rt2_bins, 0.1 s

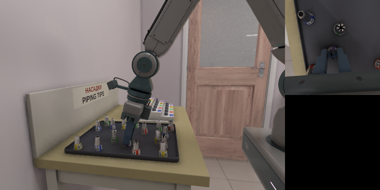R 522 70 29, 25 4 -97, 14 -99 -1, 19. Camera 336 484 233, 31 -94 -16, -95 -32 -1

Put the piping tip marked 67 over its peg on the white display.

0 128 128 129 128 128 128 219
